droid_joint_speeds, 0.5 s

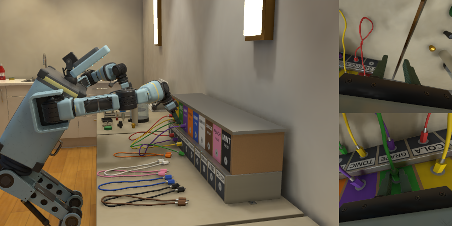R joints 130 4 -91 55 -106 77 -126, 718 -26 152, 45 -1 -89, 1 100 0, 19. L joints 151 64 -95 118 98 -92 55, 478 301 231, 27 -1 -96, 1 100 -1, 38. Torso joints 308. Base. Camera 259 -1860 557, 21 96 -19, 98 -22 -1

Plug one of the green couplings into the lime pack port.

[0.01, 0.08, -0.01, 0.21, -0.02, 0.03, 0.12, 1.00, 0.01, 0.01, 0.00, 0.02, 0.00, -0.01, 0.01, 0.65, 0.000, 0.001, 0.000, 0.001]
